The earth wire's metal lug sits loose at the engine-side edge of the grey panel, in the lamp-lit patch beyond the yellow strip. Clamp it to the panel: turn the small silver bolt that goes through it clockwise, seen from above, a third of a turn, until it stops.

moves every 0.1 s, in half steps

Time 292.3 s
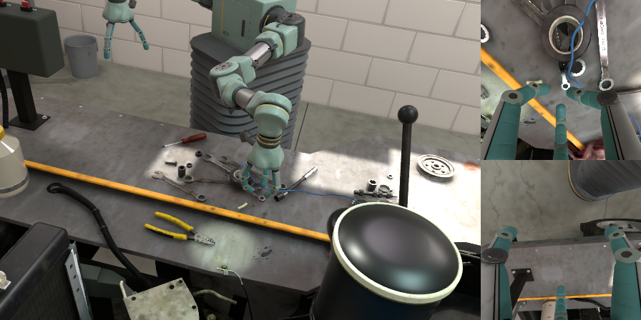C537 R409650591500600500566500425142t500418647i571541647m429541647e398597660 L528690469500600501536500593032t500519644i524486646m479488647e501643532

L505502509498542500500t500502502
L505502509500542500500t500502502
L505502509500542500500
L505502509500542500500
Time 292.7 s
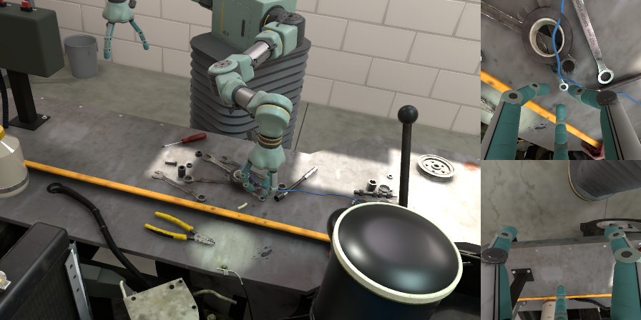C537 R409650591500600500566500425142t500418647i571541647m429541647e398597660 L529691470500600500555500584034t500522646i524486646m478487647e500642533

L505502509500542500500
L505502509500544500500
L503502508500536500500
hold
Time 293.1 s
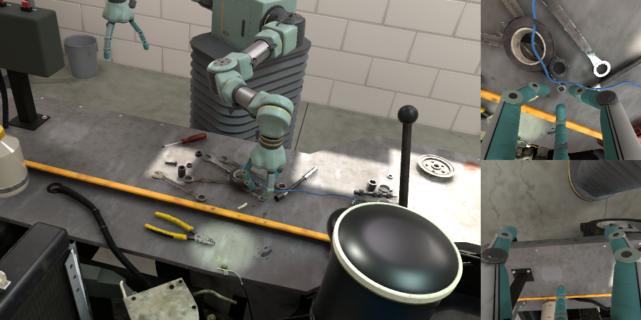C537 R409650591500600500566500425142t500418647i571541647m429541647e398597660 L530692471500600500575500566034t500523647i524486646m478487647e499641534

L501498504
hold
hold
L502506502
L504516501
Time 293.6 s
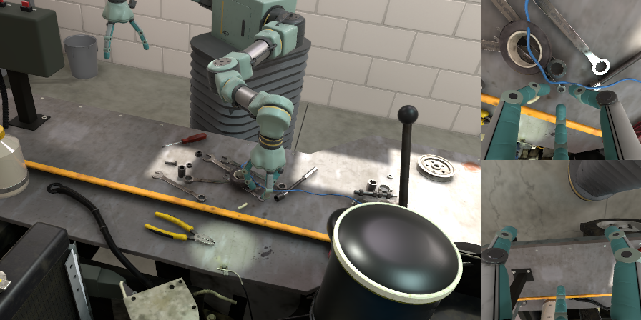C537 R409650591500600500566500425142t500418647i571541647m429541647e398597660 L530692471500600500578500563034t500523647i524486646m478487647e499641534

L506524501
L504524501e504520501
L504522501e504514499
L502518502
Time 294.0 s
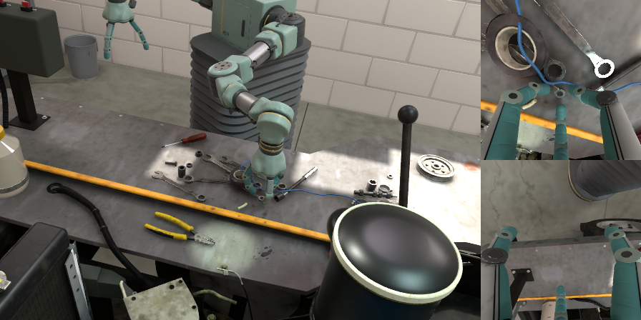C537 R409650591500600500566500425142t500418647i571541647m429541647e398597660 L531697471500600500577500563034t500523647i524486646m478487647e499644534

L500514502
L500514502i501500501
L502514502i500500501
R502498500 Li500500501
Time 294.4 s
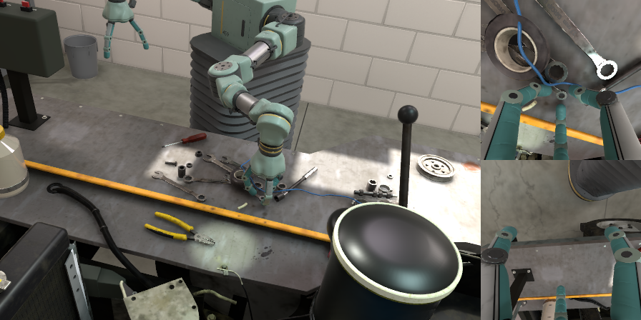C537 R409650591500600500566500425142t500418647i571541647m429541647e398597660 L530698471499600500578501563032t500523647i522488644m478487647e500644533

hold
Li501499501
Li502497502
Li503496502
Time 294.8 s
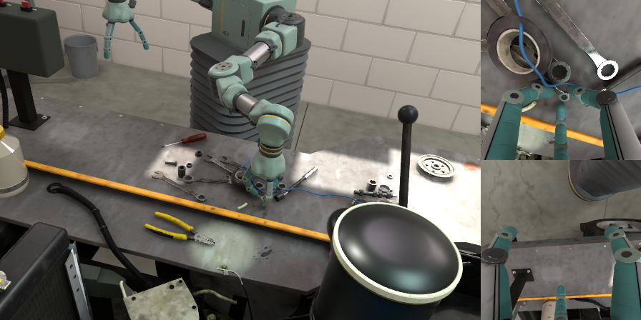C537 R409650591500600500566500425142t500418647i571541647m429541647e398597660 L530698471499600500577501563030t500523647i519490642m478487647e500644533

Li503496502
Li502496502
hold
Lt500501499
L502500502i503497502m501501500
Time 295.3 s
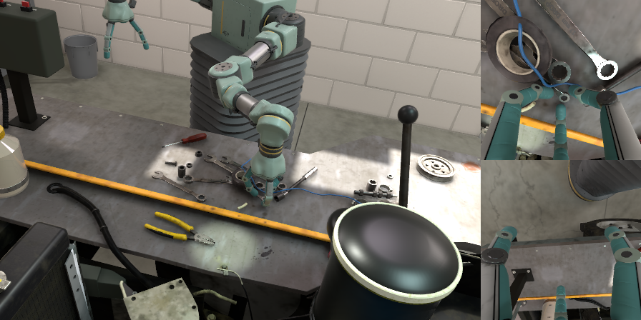C537 R409650591500600500566500425142t500418647i571541647m429541647e398597660 L530698471499600500577500563030t500523646i518489641m478487647e500645533

L502496500500494498500m501501499
L500494498500480498500
L497494494500466498500i503499502
L495496495500456500500i503500501m499500500
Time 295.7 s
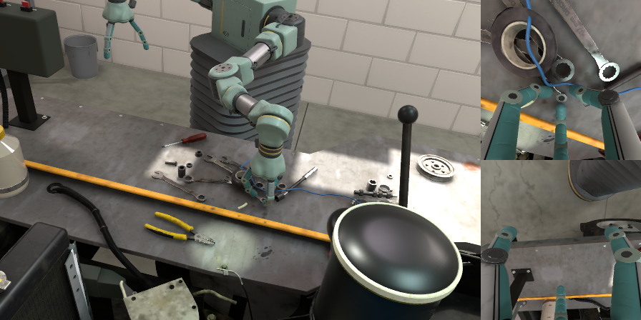C537 R409650591500600500566500425142t500418647i571541647m429541647e398597660 L530698470500600501570500572031t500523646i520488643m480488646e500645533

L493498493498452500500t500499501i503501502
L493500491498454500500i503501501
L491502491500456500500i501500501
L491504493500464500500i500498501
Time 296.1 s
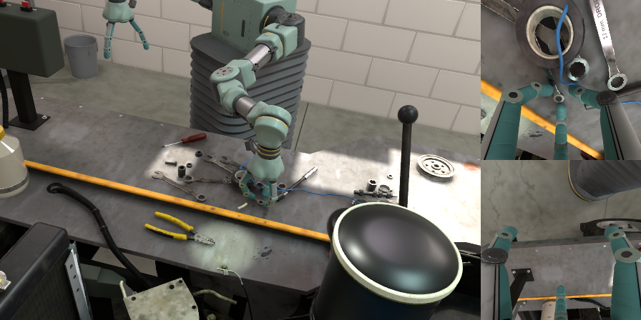C537 R409650591500600500566500425142t500418647i571541647m429541647e398597661 L529698468500600500549500587031t500523647i521491643m479488646e502647533

L493506495500474500500i499497501
Li499497501
Li500496501
Lt500501500i501498501
